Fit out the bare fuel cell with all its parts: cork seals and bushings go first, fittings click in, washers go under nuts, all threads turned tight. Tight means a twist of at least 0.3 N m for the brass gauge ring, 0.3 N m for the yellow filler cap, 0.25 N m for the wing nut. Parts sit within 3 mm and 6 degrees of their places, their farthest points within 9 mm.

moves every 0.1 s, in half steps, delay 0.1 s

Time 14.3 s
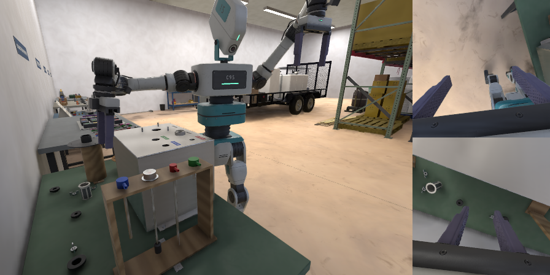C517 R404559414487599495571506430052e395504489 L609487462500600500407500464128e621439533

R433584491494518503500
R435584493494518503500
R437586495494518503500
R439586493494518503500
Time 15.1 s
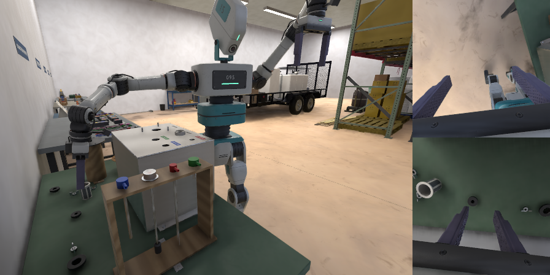C517 R377598412483598494549503413052e397502484 L609487462500600500407500464128e621439533

R456590505494518503500e521512457 Le498504498
R460586506494518501500e524524459 Le500498500
R469576509494514501500
R477562509496510500500
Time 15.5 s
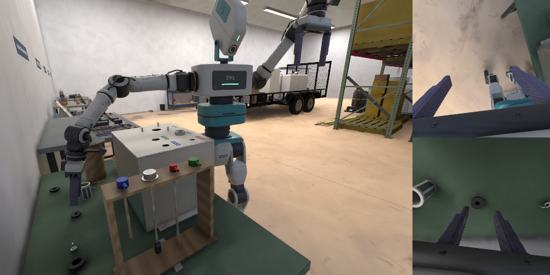C517 R368615413481598493538500408052e402506476 L609487462500600500407500464128e621439533

R489528505
R496506502
hold
hold
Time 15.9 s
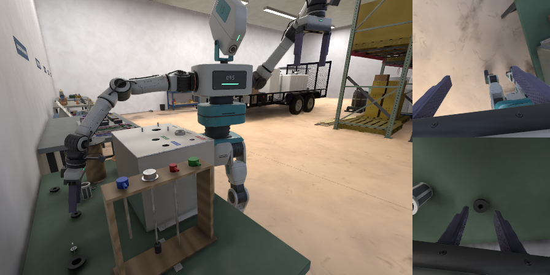C517 R367619413481598492536499407052e403507474 L609487462500600500407500464128e621439533

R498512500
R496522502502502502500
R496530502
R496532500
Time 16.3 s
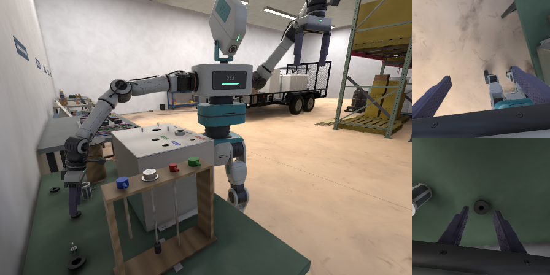C517 R366623413480598493536501407052e405510471 L609487462500600500407500464128e621439533

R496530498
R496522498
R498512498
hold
